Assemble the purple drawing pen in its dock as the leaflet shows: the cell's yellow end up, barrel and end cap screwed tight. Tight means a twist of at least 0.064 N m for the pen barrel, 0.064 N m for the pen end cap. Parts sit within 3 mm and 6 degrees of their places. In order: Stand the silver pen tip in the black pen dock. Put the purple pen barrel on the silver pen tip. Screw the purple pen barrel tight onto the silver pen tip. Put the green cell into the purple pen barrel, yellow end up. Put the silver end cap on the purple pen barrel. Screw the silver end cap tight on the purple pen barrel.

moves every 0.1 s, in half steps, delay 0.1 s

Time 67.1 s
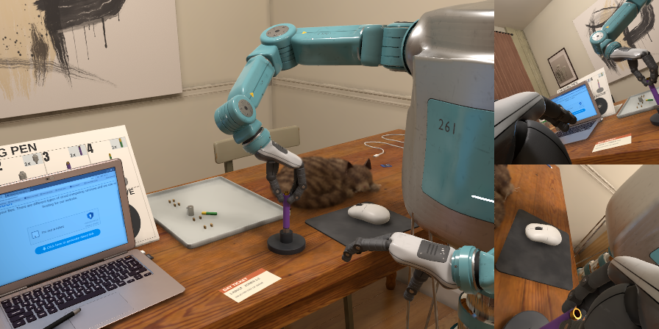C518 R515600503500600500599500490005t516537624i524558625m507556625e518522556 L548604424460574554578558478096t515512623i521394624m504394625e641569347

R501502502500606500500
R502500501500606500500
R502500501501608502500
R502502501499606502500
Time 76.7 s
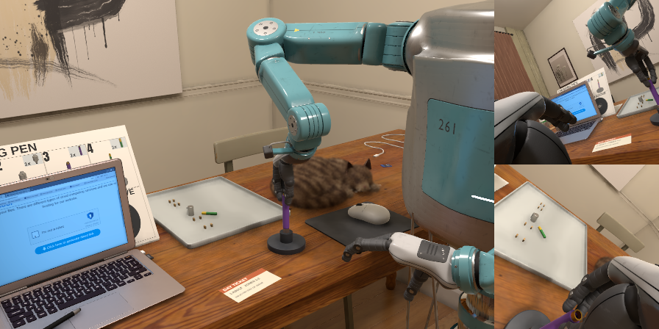C518 R516601503500600500475500597010t515535625i524560625m507560625e509519538 L548604424460574554578558478096t515512623i521394624m504394625e641569347

R500500500500510500500t500500499i500495500m499500500
R500500500500534500500t500504498i499499499m499499499
R500500500500562500500t501510496i499497498m499496498
R500502500500586500500t502515496i498496498m500494498e502506508
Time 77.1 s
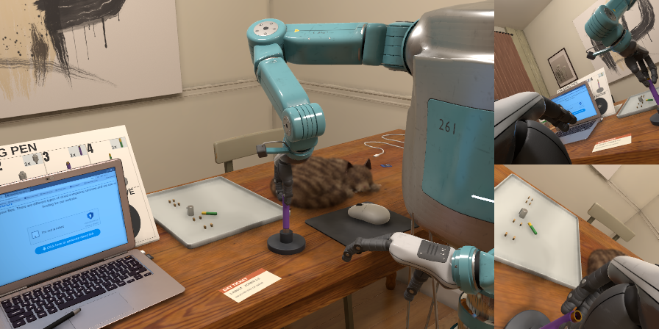C518 R516601503500600500492500600008t515535624i524557625m506559625e509519538 L549604424460574554578558478096t515512623i521394624m504394625e641569347

R498500501500600500500t502514495i499494498m500494497
R498500501500606500500t502513496m500493497
R501502502500608500500t502512496
R501500502500606500500i498494498e520506544
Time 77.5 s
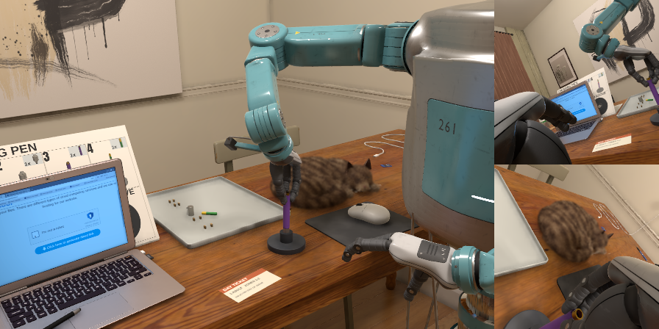C518 R516601503500600500561500579005t515538624i524558625m506559625e510521541 L548604424460574554578558478096t515512623i521394624m504394625e641569347

R499500502500606500500
R498500501500606500500
R500500500500606500500
R501500502498606501500
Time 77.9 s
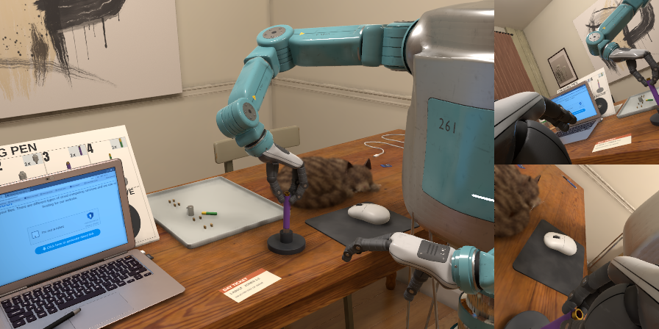C518 R515601503500600501599500512005t515538624i524558625m506559625e516523552 L548604424460574554578558478096t515512623i521394624m504394625e641569348

R501500502498606501500
R501500502500606500500
R501500502500608500500
R501502502500608500500
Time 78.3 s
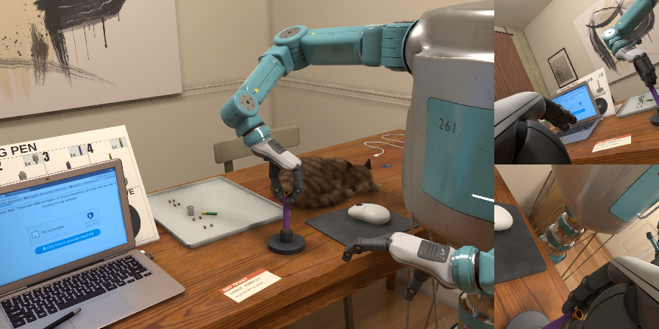C518 R515601503500600501578500438005t515538624i524558625m506559625e527524567 L548604424460574554578558478096t515512623i521394624m504394625e641569348

R502500501498600501500t501507498i499496499m500496498
R502500499498582501500t500501500i500499500m500499500
R502500499498560501500t500499500i500501500m500501500
R500500500500530500500t500499500i500502500m500502500
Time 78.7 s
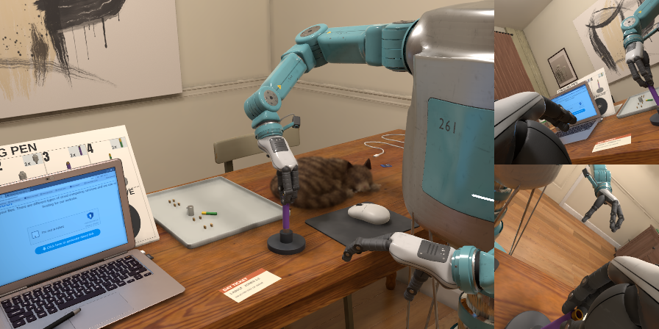C518 R515601503500600500522500403007t515537624i524558625m506559625e542524579 L549604424460574554578558478096t515512623i521394624m504394625e641569348

R500500500500508500500t500499500i500503500m500502500
Rt501498500i500503500m500503500
Rt501491500i500508500m500507500
Rm500506500
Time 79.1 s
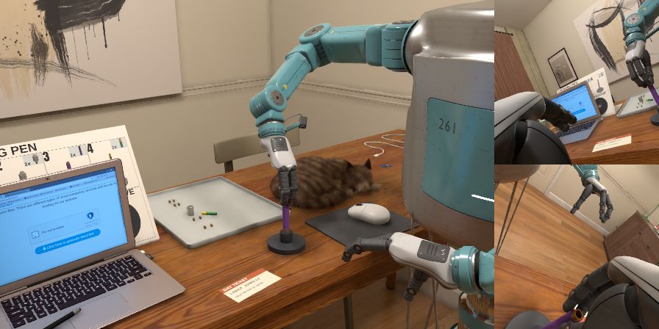C518 R515601503500600500514500401012t515535624i524561625m506563625e545524581 L548604424460574554578558478096t515512623i521394624m504394625e641569348

Ri500505500m500504500
Rm500501500
R500500500500498500500
R500500500500476500500t500499500
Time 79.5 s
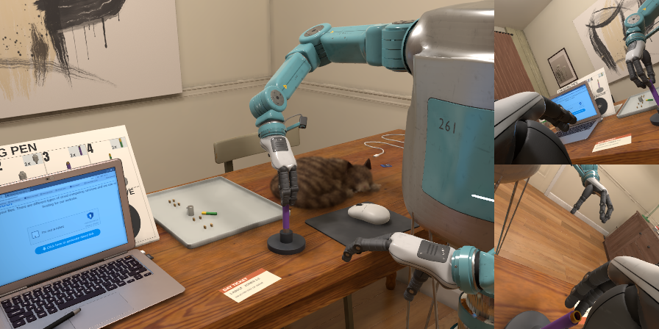C518 R515601503500600500515500401025t515527624i524567625m506568625e545524581 L548604424460574554578558478096t515512623i521394624m504394625e641569348

R500500500500448500500
R499500498500418500500
R499500498500394500500e419494443
R499498498500384500500
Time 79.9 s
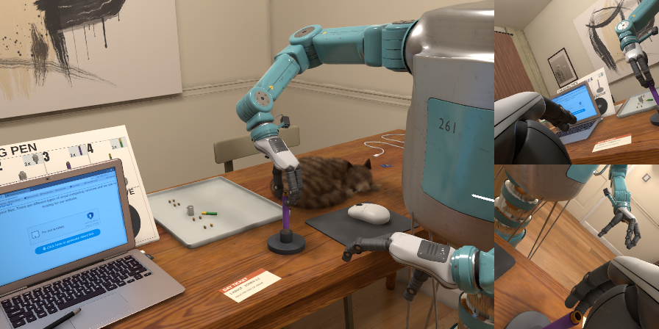C518 R516601503500600500556500417026t515526624i524567625m506568625e538525576 L548604424460574554578558478096t515512623i521394624m504394625e641569348

R498498499502380501500
R499500498502380499500e427494418
R500500500502380499500
R500500500502380499500e446490419
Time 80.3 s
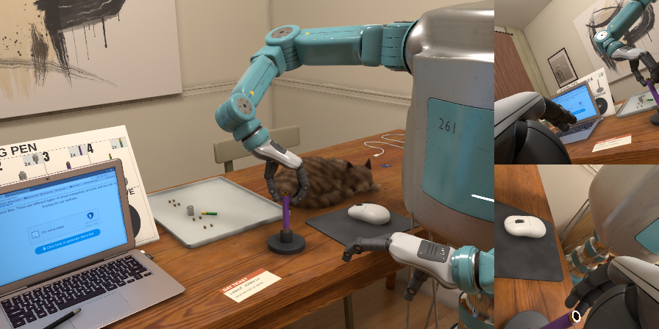C518 R515601503500600499599500490026t515526624i524567625m506568625e521523560 L548604424460574554578558478096t515512623i521394624m504394625e641569348

R500500500502380501500
R499500498501380502500
R500500500501380502500
R500500500502382501500e482488453
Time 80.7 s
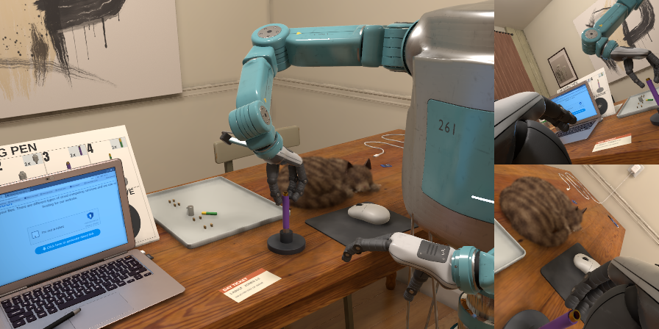C518 R515601503500600499571501571026t515526624i524567625m506568625e512522546 L548604424460574554578558478096t515512623i521394624m504394625e641569347

R500500500502384499500t500501500i500499500m500498500
R501500498500398500500t500504500i500495500m500495500
R502502499500418500500
R500500500500450500500t500504500i500495500m500495500e498490492
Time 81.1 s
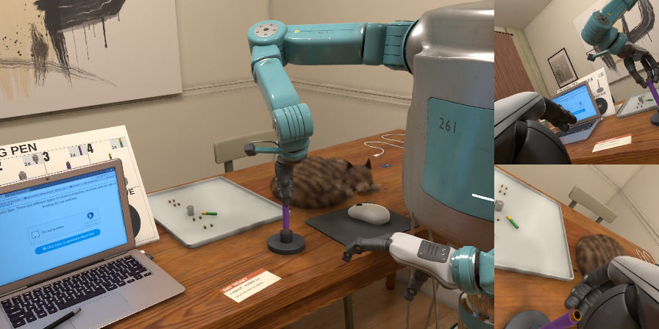C518 R516601503500600500499500600021t515528624i524565625m506565625e509520538 L549604424460574554578558478096t515512623i521394624m504394625e641569348

R500500500t500504500i500495500m500495500
Ri500495500m500495500
R502500499500500500500t500504500i500495500m500495500
Rt500504500i500495500m500495500
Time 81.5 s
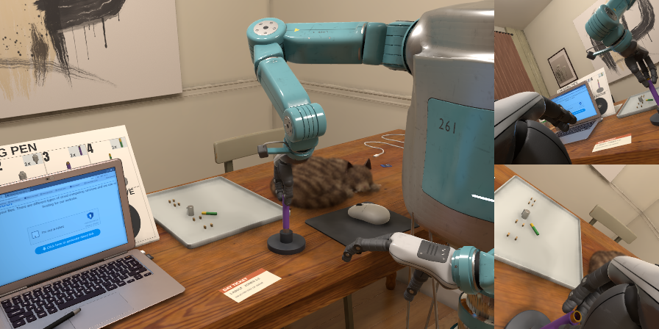C518 R516601503500600500484500599011t515533624i524559625m506559625e509519538 L548604424460574554578558478096t515512623i521394624m504394625e641569348

R500500500500502500500t500504500i500495500m500495500
R500502500500522500500t500502499i500499499m500499499
R501502502500546500500t501509497i499497498m500497497
R498502501500570500500t502516494i498494497m499494496
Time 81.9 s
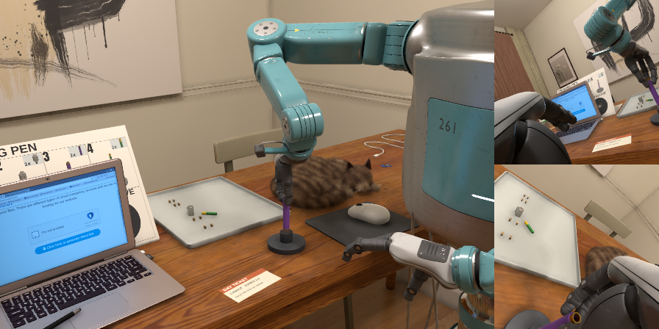C518 R516601503500600500494500600008t515533625i524556625m506556626e509519538 L549604424460574554578558478096t515512623i521394624m504394625e641569348

R498500501500588500500t502518493i498492497m499492496
R498500501500598500500t502517494
R498500501500600500500t503515495i498491497e512506532
R500500500500600500500
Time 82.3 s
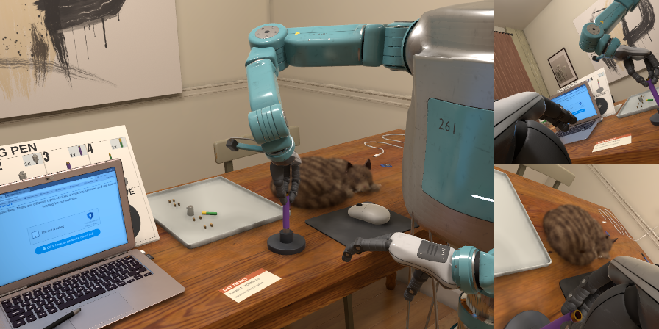C518 R515601503500600500556500583005t514536623i524556625m506556625e510522541 L548604424460574554578558478096t515512623i521394624m504394625e641569348

R500500500500600500500
R500500500498600501500
R499500502498600501500e535500561
R499500502500600500500
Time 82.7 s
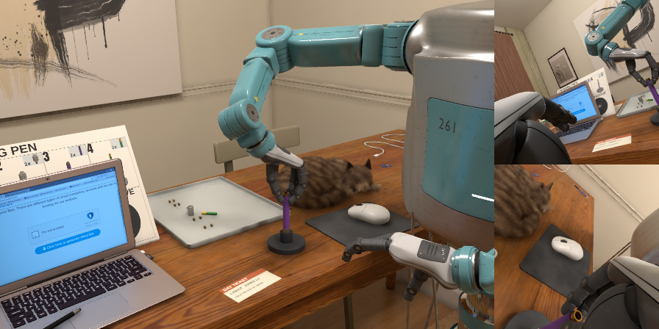C518 R515601503500600500597500523005t515536623i524556625m506556625e515523550 L548604424460574554578558478096t515512623i521394624m504394625e641569348

R501500502500598500500
R501500502500586500500
R501500502500570500500
R500500500498558501500
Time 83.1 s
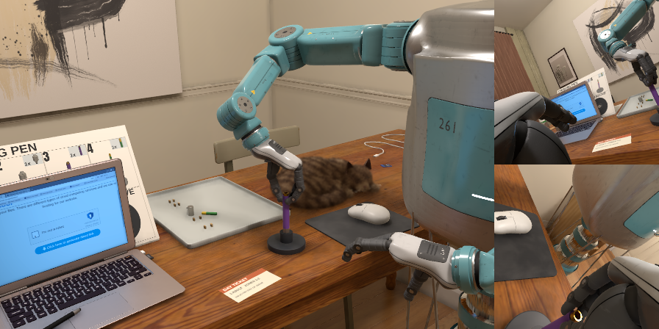C518 R515601503500600501590500457005t515536624i524556625m506556625e524524563 L549604424460574554578558478096t515512623i521394624m504394625e641569348

R500500500498550501500
R500500500500548500500
R500500500500546500500
R502500501500546500500
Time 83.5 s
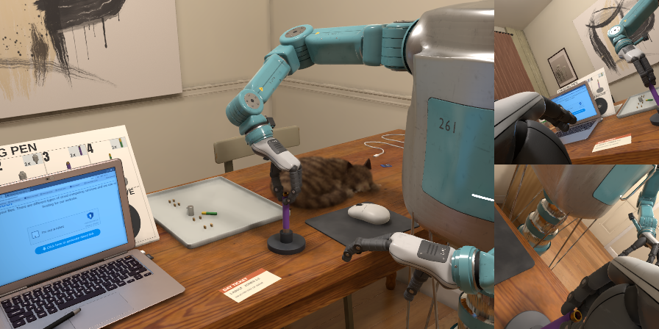C518 R515601503500600500568500426005t515536624i524556625m506556625e531524571 L548604424460574554578558478096t515512623i521394624m504394625e641569348

R501500502500546500500
R500502500500548500500
R500502500499548502500
R500500500499546502500
